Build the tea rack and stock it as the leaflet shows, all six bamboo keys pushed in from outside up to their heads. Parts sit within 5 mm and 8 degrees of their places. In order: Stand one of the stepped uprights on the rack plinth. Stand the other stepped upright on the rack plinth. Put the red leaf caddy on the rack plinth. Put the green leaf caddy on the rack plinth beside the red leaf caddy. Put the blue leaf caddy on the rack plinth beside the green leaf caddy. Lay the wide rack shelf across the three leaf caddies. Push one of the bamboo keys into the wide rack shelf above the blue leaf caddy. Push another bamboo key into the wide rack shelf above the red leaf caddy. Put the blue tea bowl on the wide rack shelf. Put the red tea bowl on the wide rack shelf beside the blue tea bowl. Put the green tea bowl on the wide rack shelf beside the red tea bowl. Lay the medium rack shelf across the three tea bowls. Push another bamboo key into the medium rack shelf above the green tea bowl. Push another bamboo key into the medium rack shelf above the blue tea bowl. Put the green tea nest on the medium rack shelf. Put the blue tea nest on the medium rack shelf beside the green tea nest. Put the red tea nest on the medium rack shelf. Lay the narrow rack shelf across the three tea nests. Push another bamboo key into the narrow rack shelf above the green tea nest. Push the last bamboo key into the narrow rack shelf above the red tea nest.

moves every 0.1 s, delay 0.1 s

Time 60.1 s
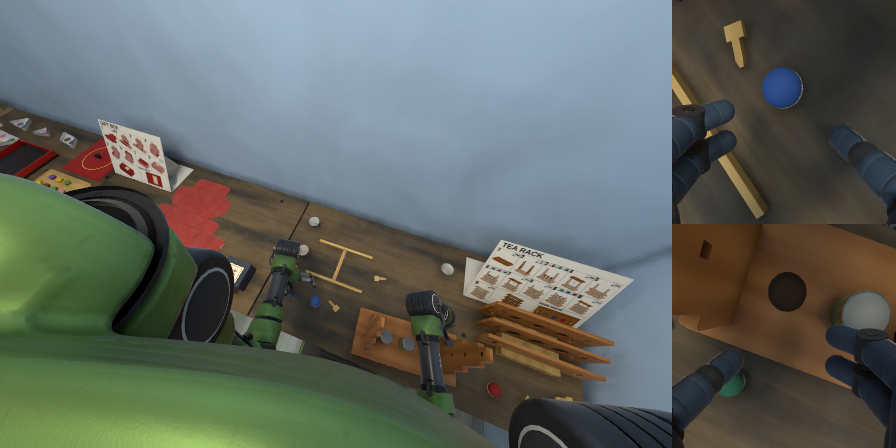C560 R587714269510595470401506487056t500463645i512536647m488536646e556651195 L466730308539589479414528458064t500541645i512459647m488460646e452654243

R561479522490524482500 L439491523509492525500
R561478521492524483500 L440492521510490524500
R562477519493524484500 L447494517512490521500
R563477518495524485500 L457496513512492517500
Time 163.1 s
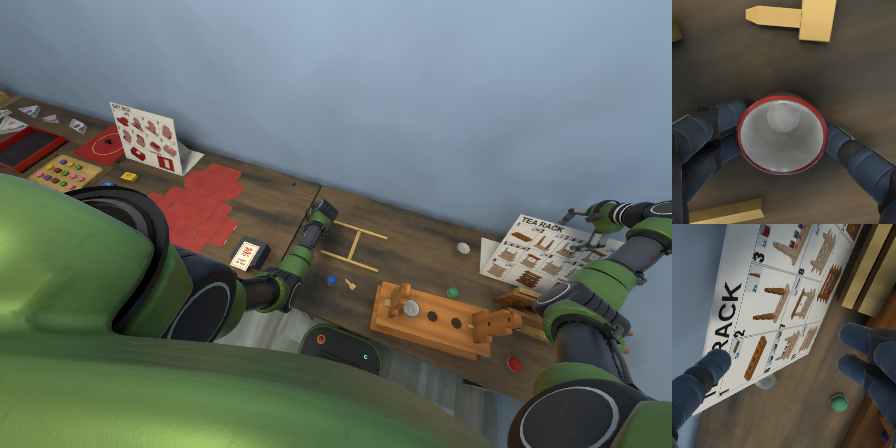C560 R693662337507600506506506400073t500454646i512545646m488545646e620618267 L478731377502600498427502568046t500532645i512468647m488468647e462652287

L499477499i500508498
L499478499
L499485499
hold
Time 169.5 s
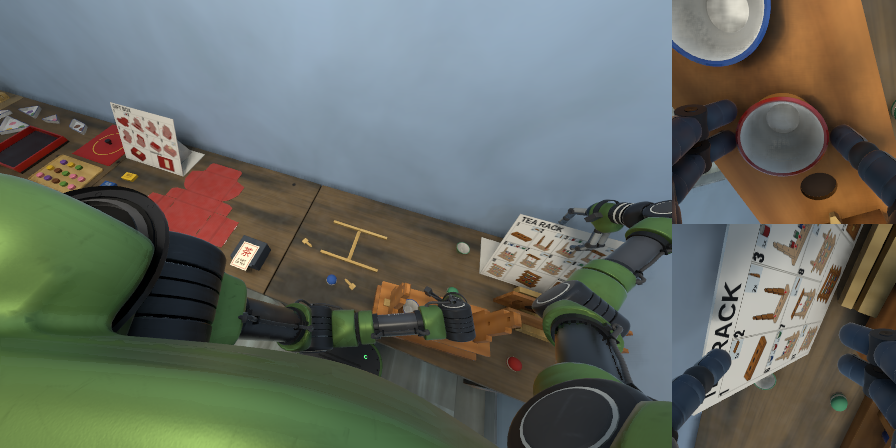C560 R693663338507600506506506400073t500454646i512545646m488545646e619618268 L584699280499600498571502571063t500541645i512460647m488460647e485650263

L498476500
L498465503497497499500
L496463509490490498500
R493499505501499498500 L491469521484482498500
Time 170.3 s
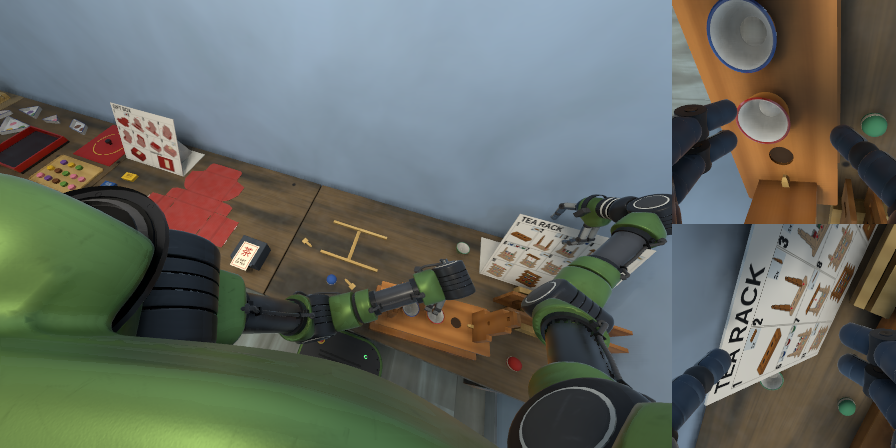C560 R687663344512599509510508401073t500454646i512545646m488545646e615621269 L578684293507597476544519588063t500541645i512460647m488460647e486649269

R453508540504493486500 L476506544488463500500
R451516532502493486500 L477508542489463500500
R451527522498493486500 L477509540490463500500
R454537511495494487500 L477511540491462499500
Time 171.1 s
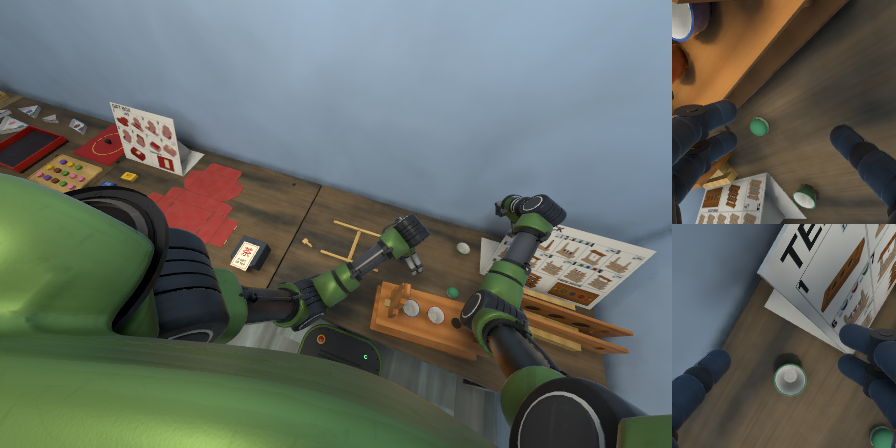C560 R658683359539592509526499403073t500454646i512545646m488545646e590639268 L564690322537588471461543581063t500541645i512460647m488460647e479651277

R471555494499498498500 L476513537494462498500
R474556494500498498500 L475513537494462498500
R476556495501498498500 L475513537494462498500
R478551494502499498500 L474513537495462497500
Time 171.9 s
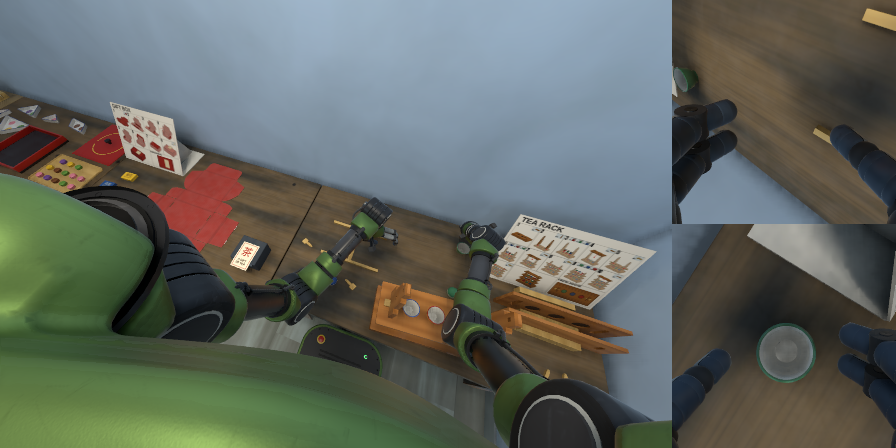C560 R643717355542590510528498404073t500454646i512545646m488545646e580646261 L547700349556582504418556511063t500541645i512460647m488460647e472652281

L473511535497461495500
L472511535497461495500
L472511535497461494500
L472511534497462493500
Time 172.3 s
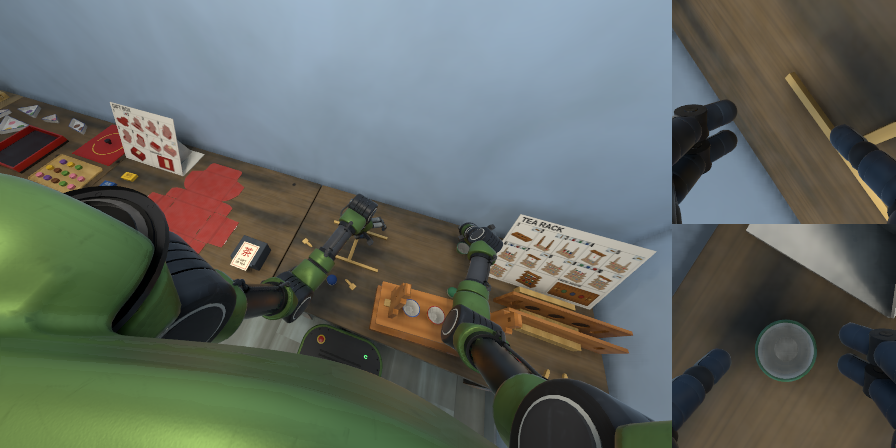C560 R643718355542590511528498404073t500454646i512545646m488545646e580646261 L538704363554580528426560471063t500541645i512460647m488460647e469652282

L472510534497462493500
L472509533497462493500
L472508533498462492500
L472508532498462491500
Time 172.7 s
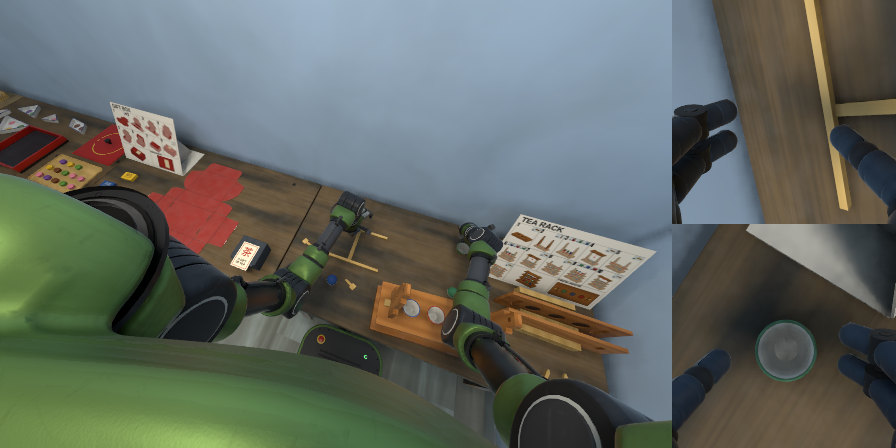C560 R643718355542590511528498404073t500454646i512545646m488545646e580646261 L528708375543577547453564439063t500541645i512460647m488460647e468652285

L472507531498463490500
L472506530498463490500
L471506530498463489500
L471505529498463489500
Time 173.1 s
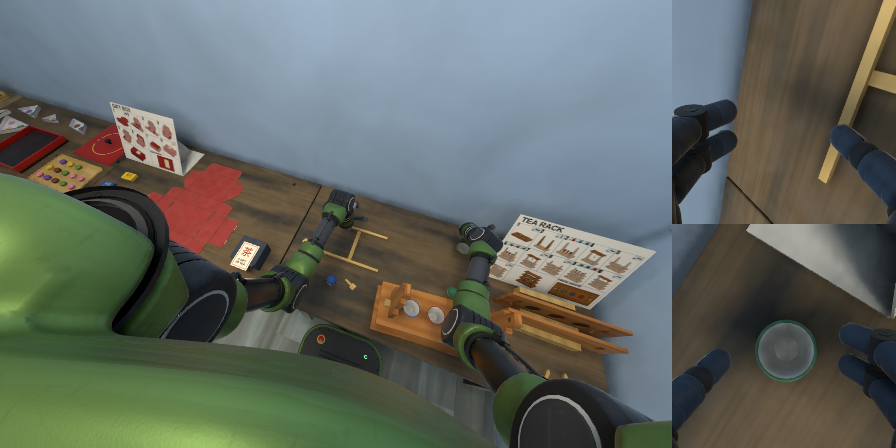C560 R643718355542590511529498404073t500454646i512545646m488545646e580646261 L518710387527574562492565425063t500541645i512460647m488460647e466651288

R499499499 L471505528498463488500
L472504528498463487500
L472504526499464487500
L474503523499467487500
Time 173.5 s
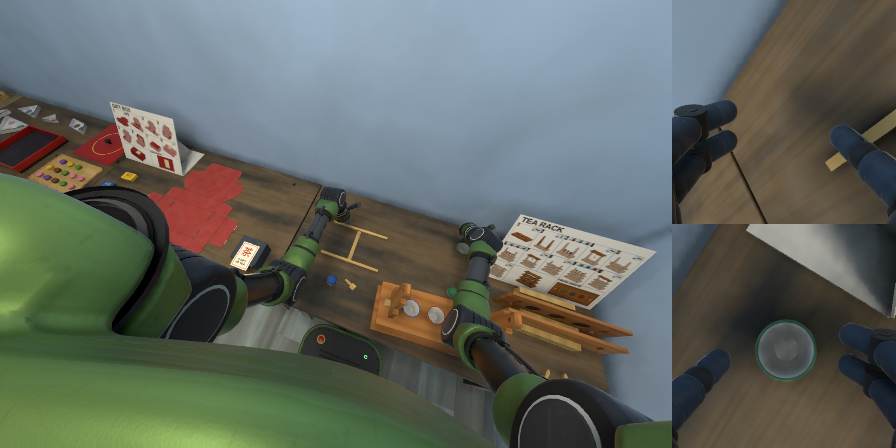C560 R643718355542590511528498404073t500454646i512545646m488545646e580646261 L507712397508573568536561430063t500541645i512460647m488460647e465650291

L478501520499472489500
L484500514499480492500
L491500507
hold
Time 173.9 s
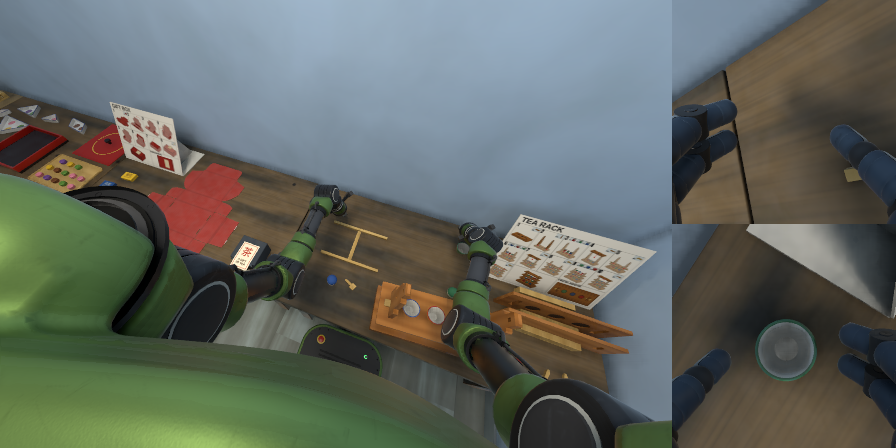C560 R643718355542590511528498404073t500454646i512545646m488545646e580646261 L500713404495574567563554445063t500541645i512460647m488460647e464649295

L499499499501500499500
hold
hold
L500499499500500500500
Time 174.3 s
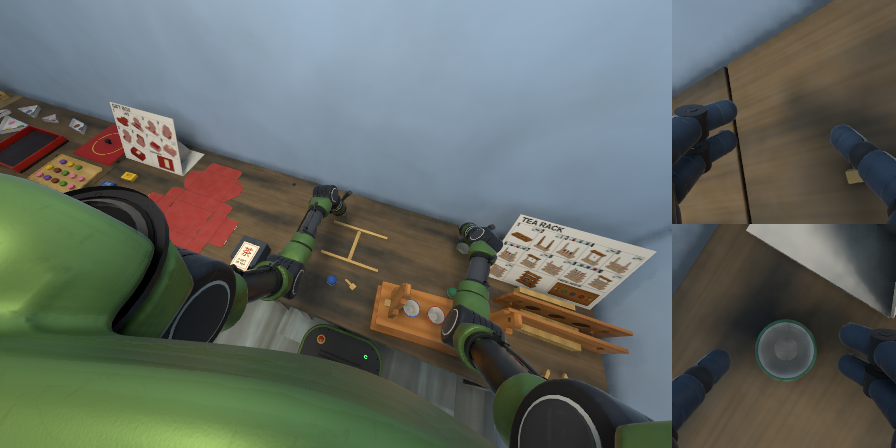C560 R643718355542590511528498404073t500454646i512545646m488545646e580646261 L499713404495574567565554446063t500541645i512460647m488460647e464649295

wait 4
R500499500
hold
hold
hold
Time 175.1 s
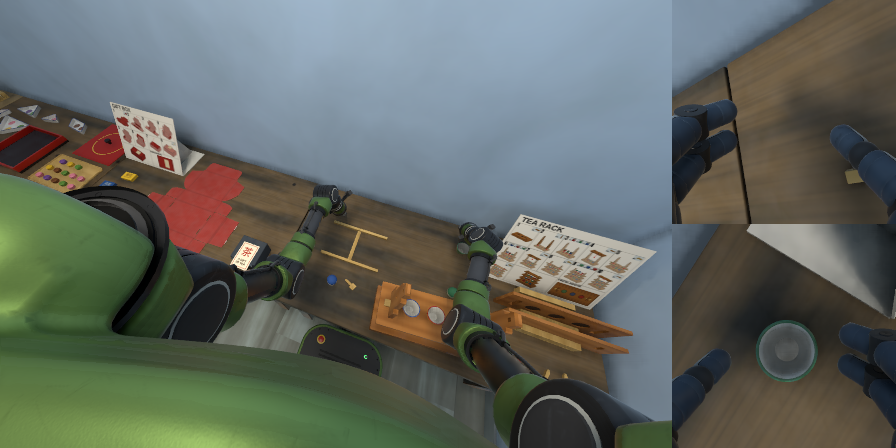C560 R643718355542590511528498404073t500454646i512545646m488545646e580646261 L499713404495574567565554446063t500541645i512460647m488460647e464649295

R500509499
R500519499
R500526498
R500527499
R500524499
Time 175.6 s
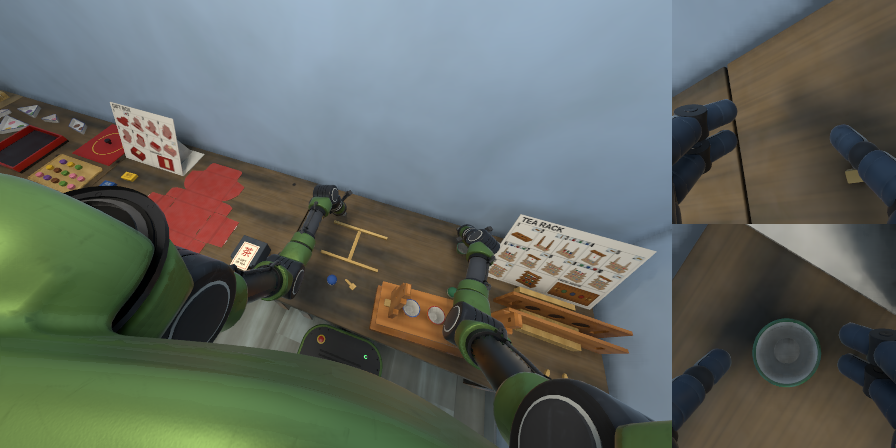C560 R643723355542590511529498404073t500454646i512545646m488545646e581645263 L499713404495574567565554446063t500541645i512460647m488460647e464649295

R499520499
R499513498
hold
hold
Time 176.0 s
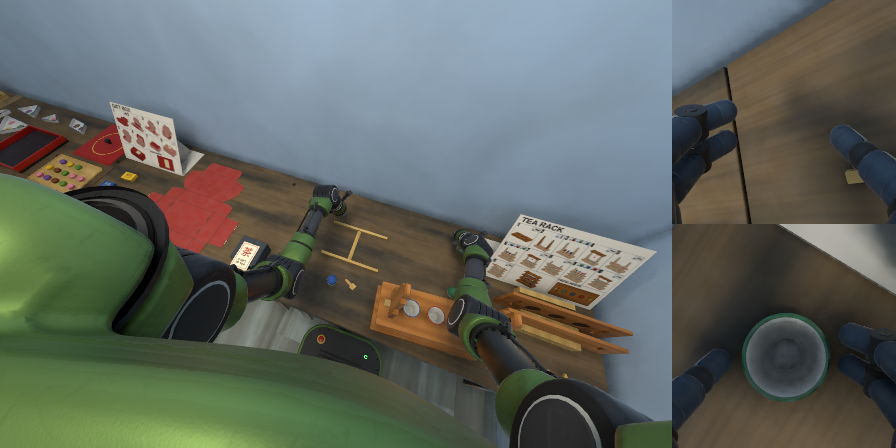C560 R643731355542590511528498404073t500454646i512545646m488545646e583642266 L499713404495574567565554446063t500541645i512460647m488460647e464649295

hold
Rt500504500i500495500m500496500
Rm500495500
Rt500504500i500495500m500495500
Rt500505500i500495500m500495500
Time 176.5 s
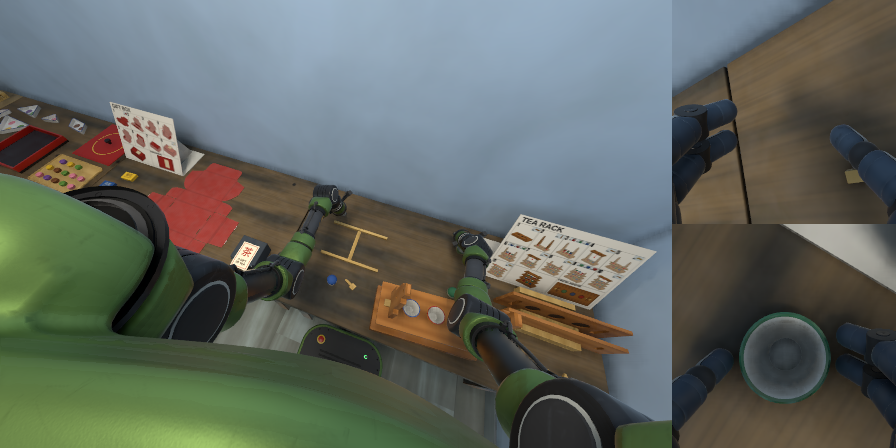C560 R643732355542590511528498404068t500457646i512542646m488542646e583642266 L499713404495574567565554446063t500541645i512460647m488460647e464649295

Rt500505500i500495500m500495500
Rt500505500i500495500m500495500
Rt500505500i500495500m500495500
Rt500505500i500495500m500495500
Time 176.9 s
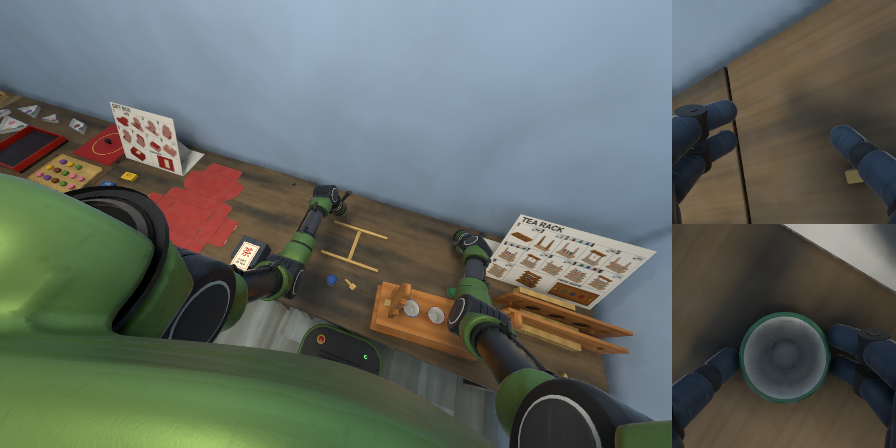C560 R643732355542590511528498404057t500462646i512537646m488537647e583642266 L499713404495574567565554446063t500541645i512460647m488460647e464649295

Rt500505500i500495500m500495500
Rt500506500i500495500m500495500
Rt500500499i500501500m500495500
Rt500503499i500498500m500499500
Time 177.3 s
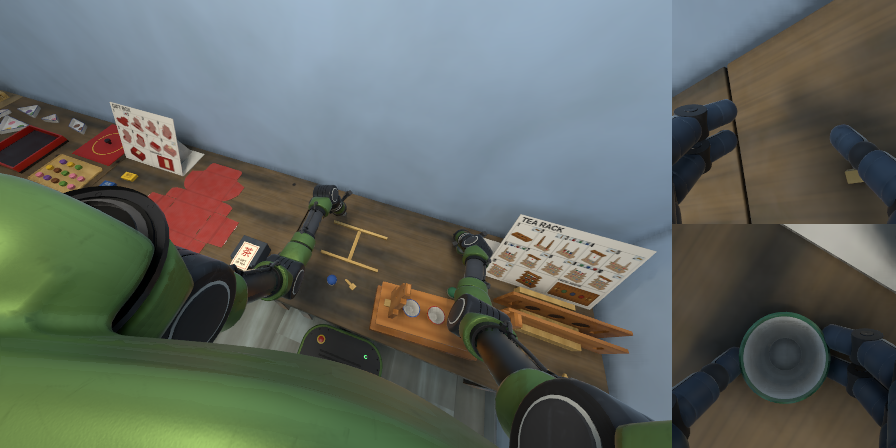C560 R643732355542590511528498404049t500467646i512533647m488532647e583642266 L499713404495574567565554446063t500541645i512460647m488460647e464649295

Rt500506498i500495499m500496499
Rt500510498i500492499m500495499
R499497500m500493499
R499490500t500509499
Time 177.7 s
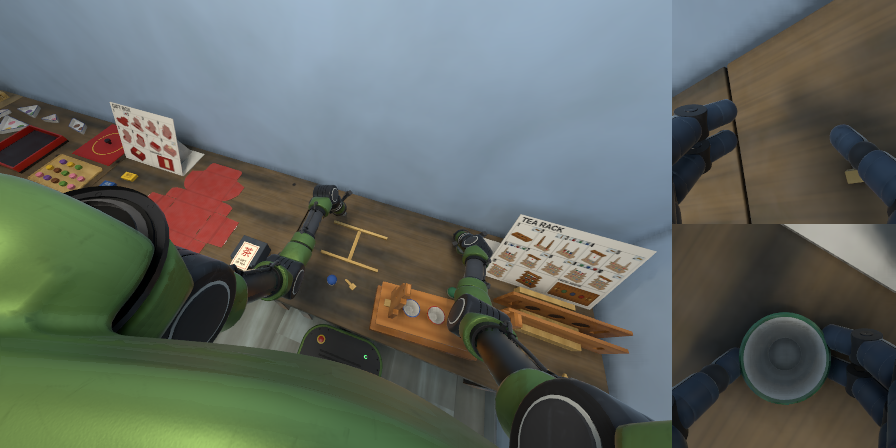C560 R643732355542590511528498404047t500467645i512533647m488531647e583642266 L499713404495574567565554446063t500541645i512460647m488460647e464649295

R499481499
R499476499
R499476499
R500484499
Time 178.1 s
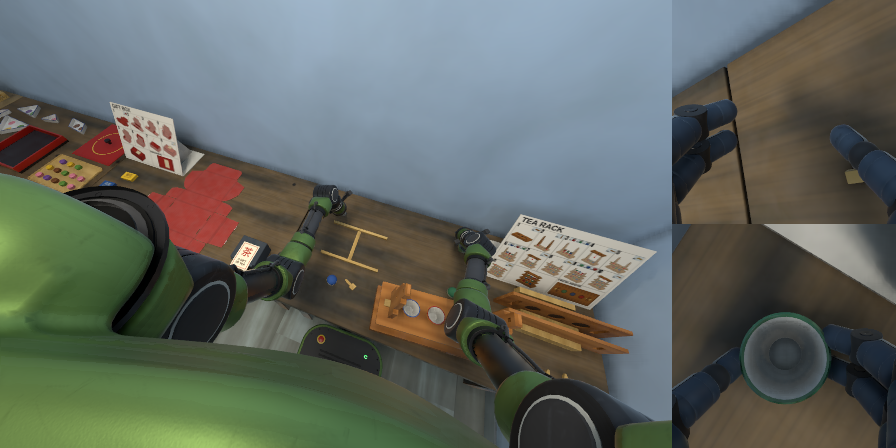C560 R643726355542590511529498404047t500468645i512533647m488531647e582644264 L499713404495574567565554446063t500541645i512460647m488460647e464649295

R500492499
hold
hold
R494485502499499500500
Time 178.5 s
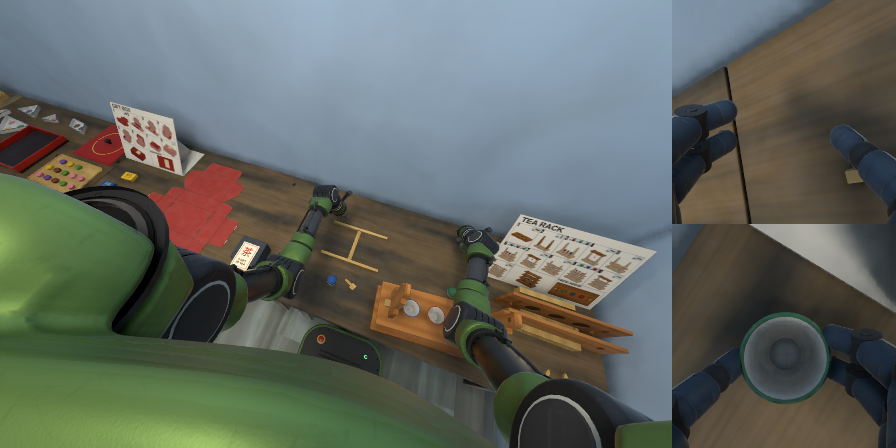C560 R643723355542590511529498404047t500468645i512533647m488531647e581645262 L499713404495574567565554446063t500541645i512460647m488460647e464649295

R488470505498498501500
R482455507498497502500 L499499499
R478448506498497503500
R476444505498498502500
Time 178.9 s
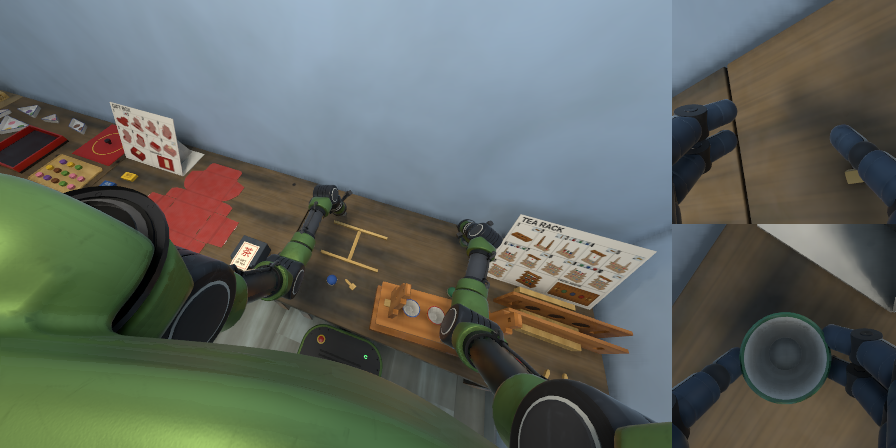C560 R639713357541591510531497405047t500468645i512533647m488531647e579646261 L499713404495574567565554446063t500541645i512460647m488460647e464649295

R476442504498499501500
R475443502
R475442501
R474442500
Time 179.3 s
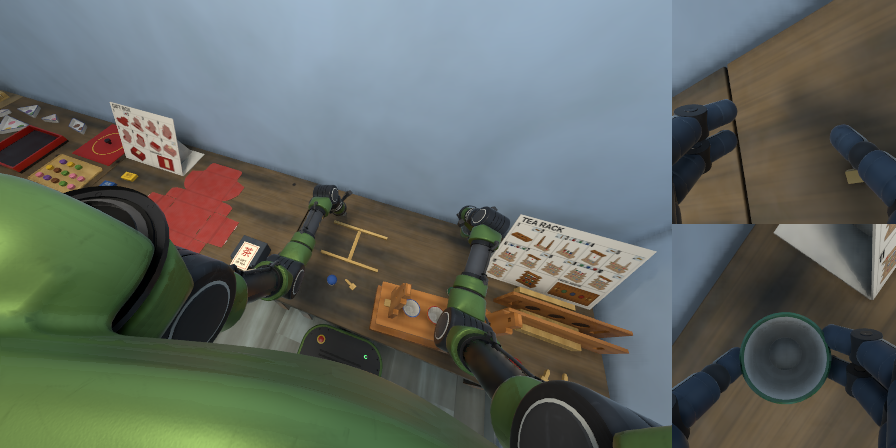C560 R630693359539591509533496406047t500468645i512533647m488531647e575647260 L499713404495574567565554446063t500541645i512460647m488460647e464649295

R475442499500501499500
R475443498
R475445497501502498500
R478452496502501498500
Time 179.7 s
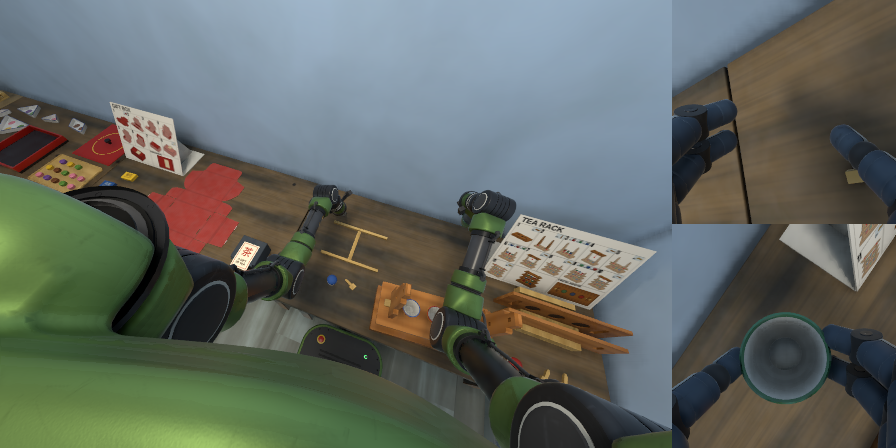C560 R622673358540591509532496405047t500468645i512533647m488531647e573648260 L499713404495574567565554446063t500541645i512460647m488460647e464649295

R482462496502501499500
R490477497
hold
hold
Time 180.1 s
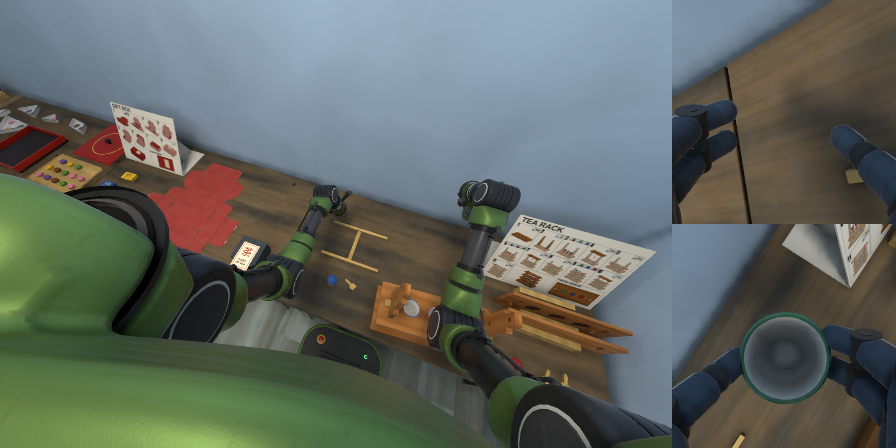C560 R616661357542590511531497405047t500468645i512533647m488531647e571648261 L499713404495574567565554446063t500541645i512460647m488460647e464649295

hold
R499499499
hold
B495495500
B487485500
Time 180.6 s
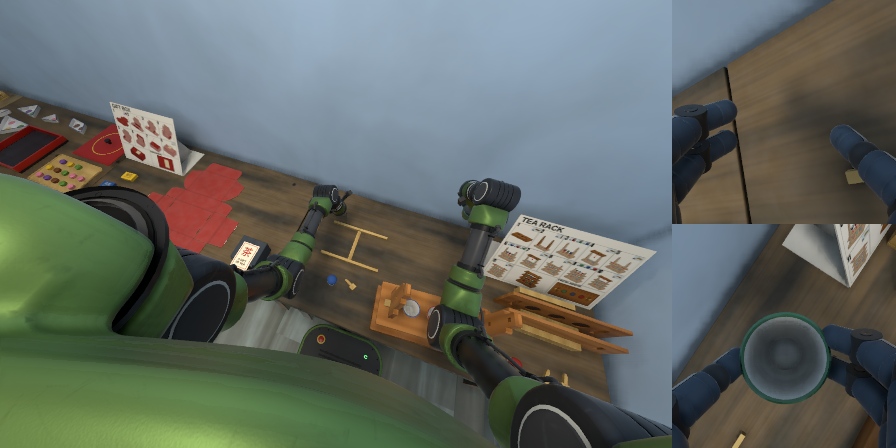C560 R616660357541590511531497405047t500468645i512533647m488531647e571647262 L499713404495574567565554446063t500541645i512460647m488460647e464649295

B478475500
R504498493501500500500 B471466500
B464459500
B460455501
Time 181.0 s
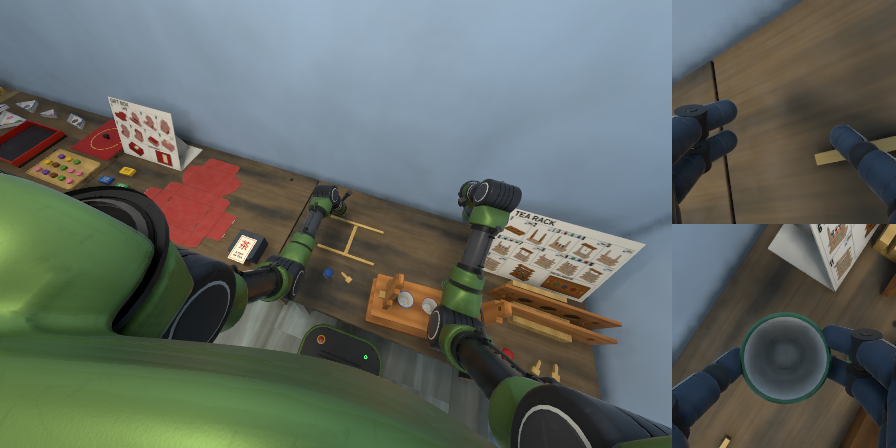C560 R617660356542590510530497405047t500468645i512533647m488531647e572647259 L500714403495574567565553446063t500541645i512460647m488460647e465649292

B459454501
B460454500
B462458500
B467464500
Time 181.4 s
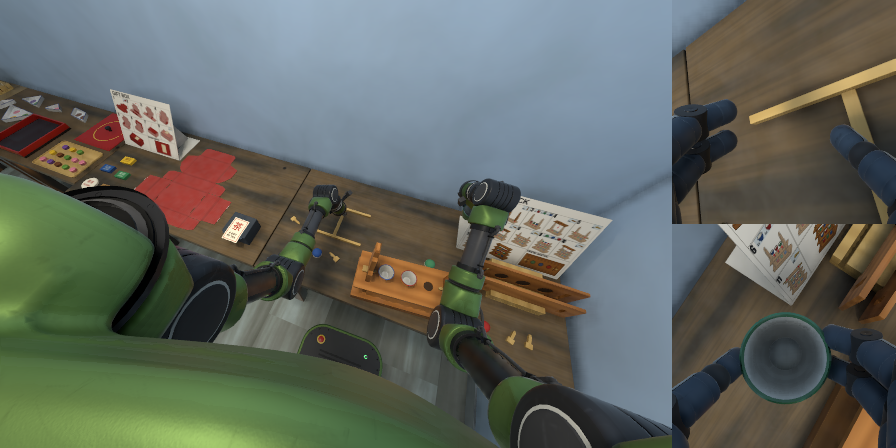C560 R616660358542590511531498405047t500468645i512533647m488531647e571648262 L499713405495574567565554446063t500541645i512460647m488460647e464649296

B475471500
B483480500
B492491500
hold
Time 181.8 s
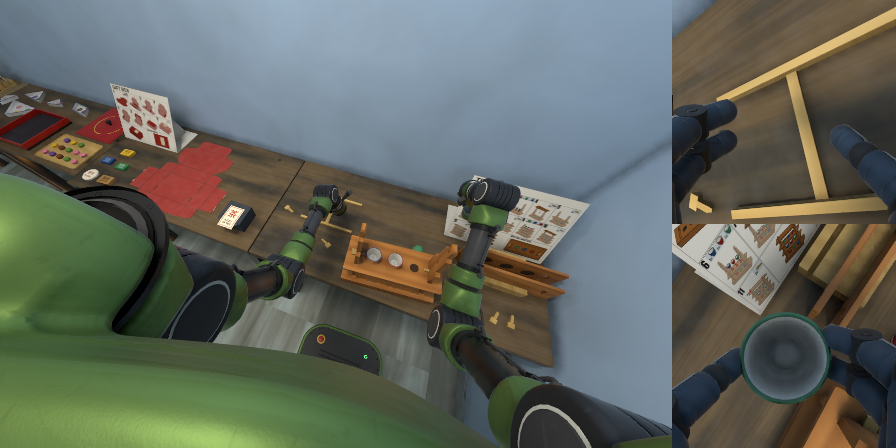C559 R616660359541590511531498405047t500468645i512533647m488531647e570647264 L499713406495574567565554446063t500541645i512460647m488460647e463649297

R496499503
hold
hold
hold
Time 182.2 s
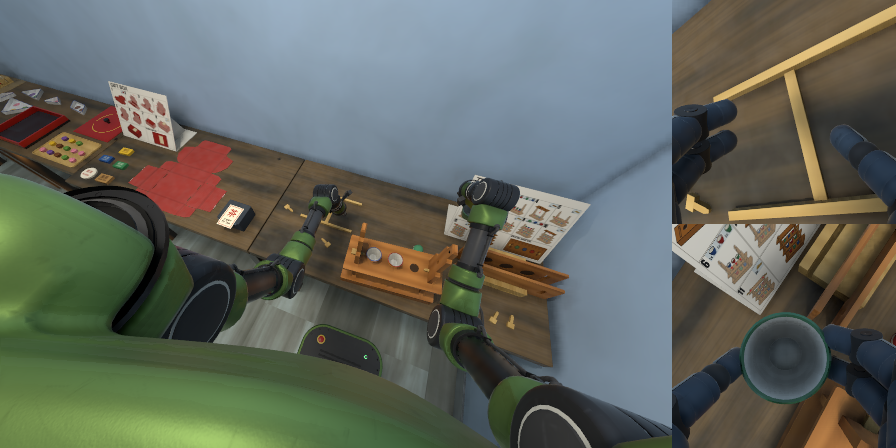C560 R616661357542590511531497405047t500468645i512533647m488531647e572647261 L500714404495574567565553446063t500541645i512460647m488460647e465649294

hold
hold
hold
hold
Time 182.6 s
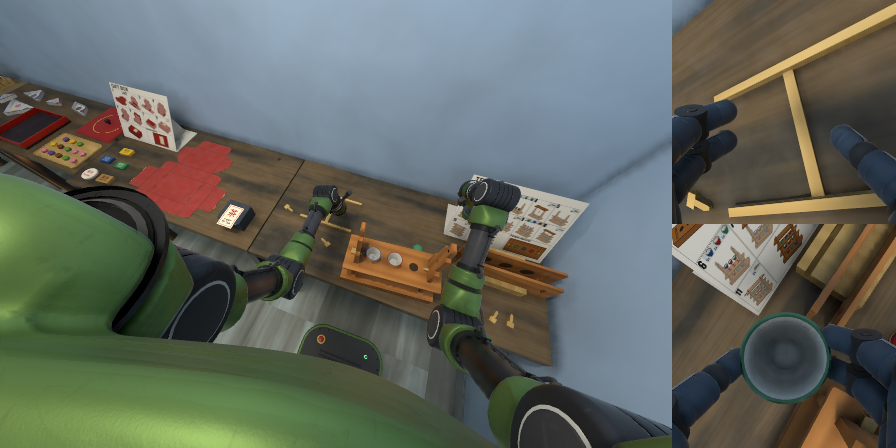C560 R616660358542590511531498405047t500468645i512533647m488531647e571647262 L499713404495574567565554446063t500541645i512460647m488460647e464649295

hold
hold
Rt500508499i500492498m500492498
R495501498
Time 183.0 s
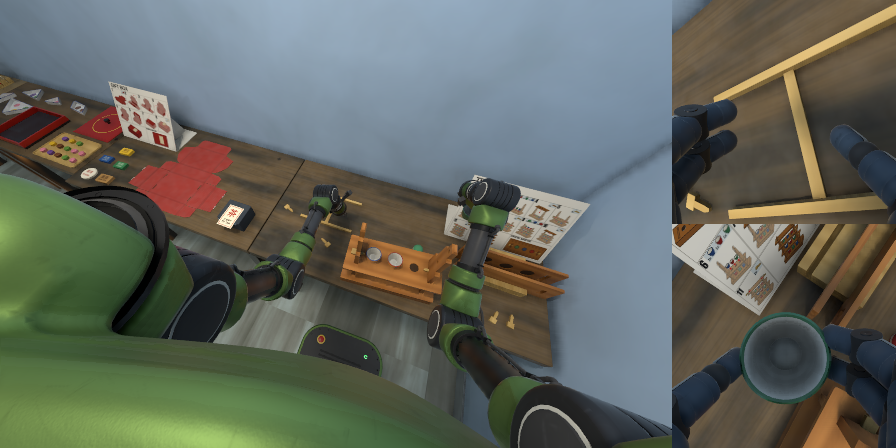C560 R616660357542590511531497405047t500468645i512533647m488531647e571647261 L499713404495574567565554446063t500541645i512460647m488460647e464649295

R481506496500502500500
R465511494500504500500
R451516491500505500500
R443518488500504500500
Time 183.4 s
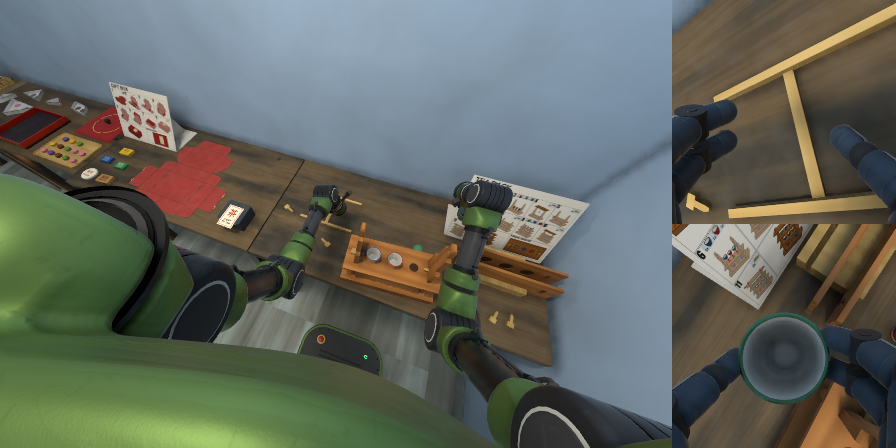C560 R611662357542590510529497404047t500467646i512532646m488530646e568649260 L499713404495574567565554446063t500541645i512460647m488460647e464649295

R440520485501504500500
R441521482502503500500
R445524477503503501500
R452527470503502500500
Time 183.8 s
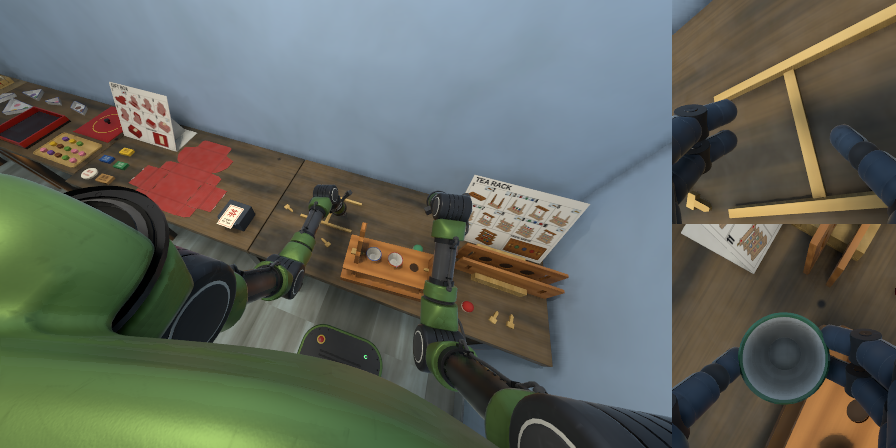C560 R591669352542590509524498403047t500467646i512532646m488530646e561652251 L500713404495574567565554446063t500541645i512460647m488460647e464649295

R462531462503501500500
R472535455
R483538452500499500500
R491537454498498499500
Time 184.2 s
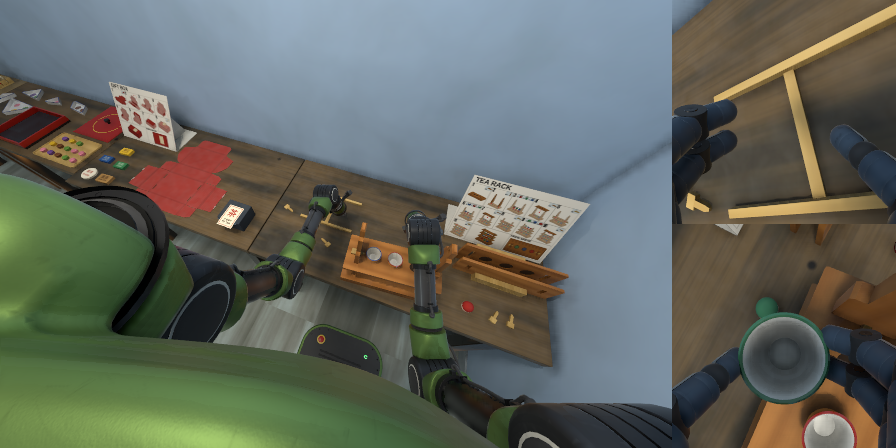C560 R576680340543590511522502402047t500467646i512532646m488530646e558655234 L500713404495574567565554446063t500541645i512460647m488460647e465649295

R497533460497498500500
R499525470497498500500
R500514483
hold
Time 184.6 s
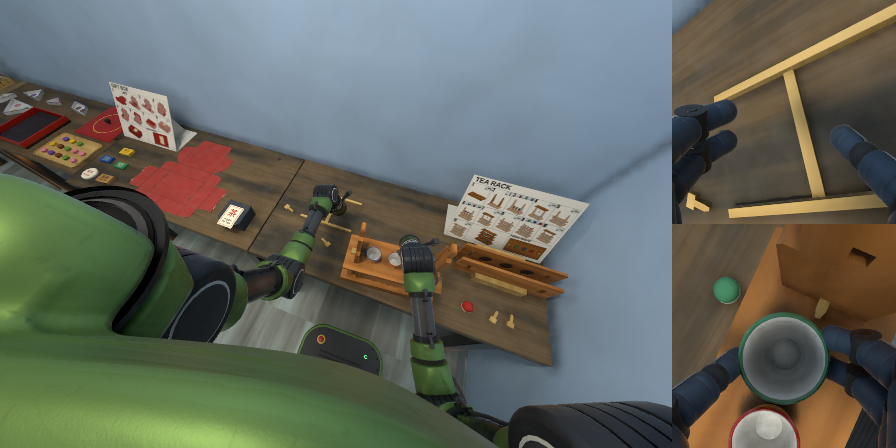C560 R574692326543590510524499403047t500467646i512532646m488530646e558656218 L500713405495574567565554446063t500541645i512460647m488460647e464649296

hold
hold
R501505496
R502510494
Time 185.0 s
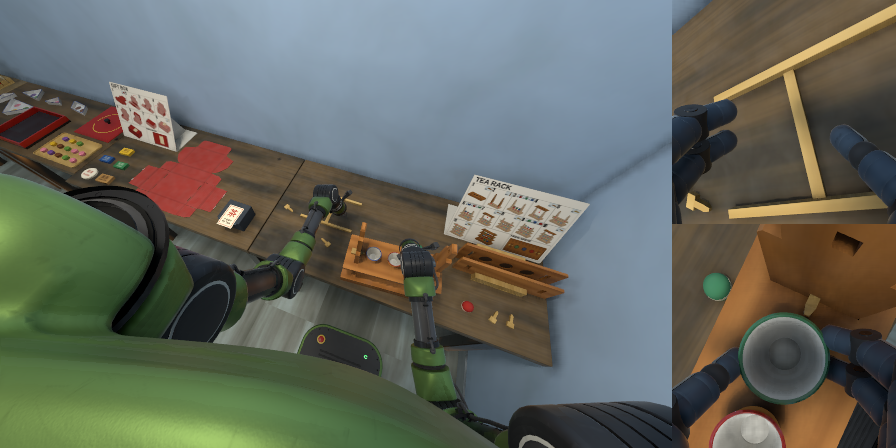C560 R574694324543590509525498403047t500467646i512532646m488530646e558656217 L500713405495574567565554446063t500541645i512460647m488460647e464649295

R502513494
R501511497
R501509499
R500508499
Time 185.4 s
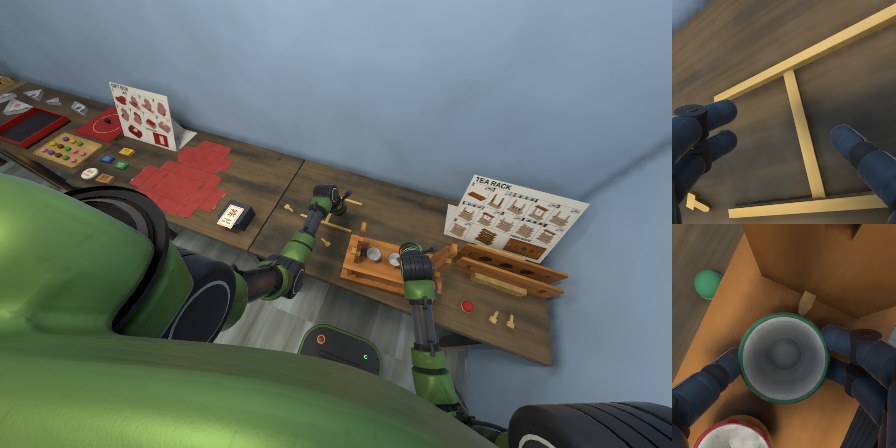C560 R575698323543590509525498403047t500467646i512532646m488530646e558655215 L500713405495574567565554446063t500541645i512460647m488460647e464649295

hold
R500502499
hold
hold
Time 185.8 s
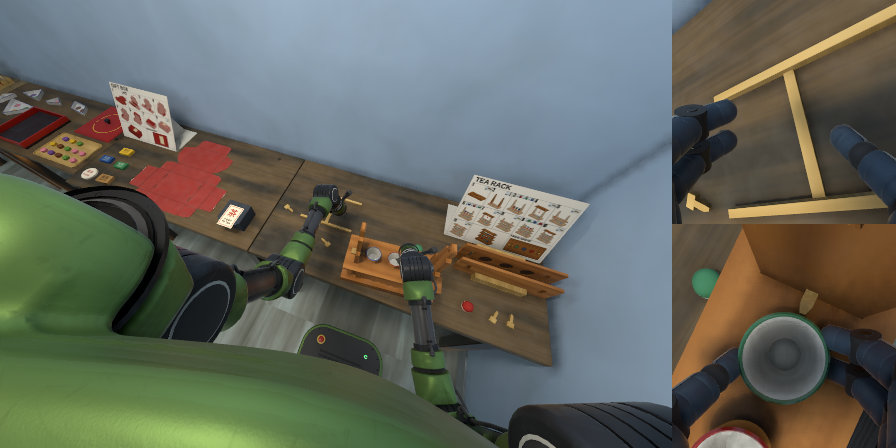C560 R575699323543590509525498403047t500467646i512532646m488530646e558655215 L500713405495574567565554446063t500541645i512460647m488460647e464649295

Rt500505499i500497499m500497499
Rt500501500i500500501m500500501
Rt500498500i500501500m500501500
Rt500497500i500502500m500502500
Rt500496500i500504500m500504500
Rt500493500i500507500m500508500
